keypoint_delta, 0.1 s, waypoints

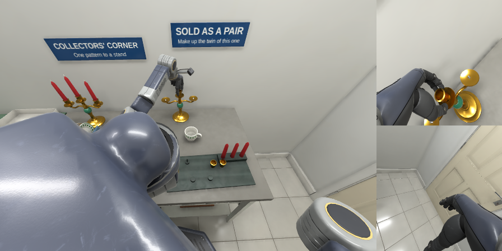R 494 471 -151, 0 100 0, 82 0 57, 96, tips 15 -12 123, 21 106 124, 4 106 125, -13 107 122, -28 104 102. L -56 452 719, 0 100 0, -20 -1 -98, 32, tips 14 -23 124, 24 -70 126, 6 -70 126, -11 -42 56, -22 -42 51. Base. Head 55 46. Camera 664, 0 72 69, 100 0 0

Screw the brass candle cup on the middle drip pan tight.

R500500500501501499501501499 L501500500534500500466499502t500500500i500499499m500499500r500501503l501503504 B500500500 E497500
